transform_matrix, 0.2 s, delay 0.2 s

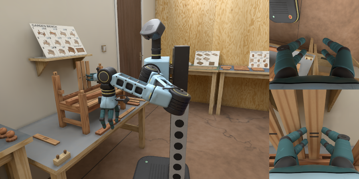R 692 -291 347, 96 -28 -1, -28 -96 1, 33, tips 19 -24 130, 19 25 130, -19 25 130, -19 -25 130. L 215 470 295, 0 0 -100, 0 100 0, 43, tips 18 30 131, 19 -30 131, -19 -30 131, -19 30 131. Base. Camera -45 1135 648, 20 -94 -27, -98 -20 -3
right matrix: 0.011 -0.279 0.960 0.692 0.010 -0.960 -0.279 -0.291 1.000 0.012 -0.008 0.347; gripper: 0.033; thumb: 0.019 -0.024 0.130; index: 0.019 0.025 0.130; middle: -0.019 0.025 0.130; ring: -0.019 -0.025 0.130
left matrix: -1.000 -0.004 0.000 0.215 -0.004 1.000 -0.002 0.470 0.000 -0.002 -1.000 0.295; gripper: 0.043; thumb: 0.018 0.030 0.131; index: 0.019 -0.030 0.131; middle: -0.019 -0.030 0.131; ring: -0.019 0.030 0.131
base: 0.000 0.000 0.000

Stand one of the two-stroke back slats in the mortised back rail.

right matrix: 0.012 -0.279 0.960 0.693 0.010 -0.960 -0.279 -0.291 1.000 0.013 -0.009 0.347; gripper: 0.037; thumb: 0.019 -0.027 0.130; index: 0.019 0.028 0.130; middle: -0.019 0.028 0.130; ring: -0.019 -0.027 0.131
left matrix: -1.000 -0.004 0.000 0.215 -0.004 1.000 -0.001 0.470 0.000 -0.001 -1.000 0.295; gripper: 0.044; thumb: 0.018 0.029 0.131; ring: -0.019 0.029 0.131
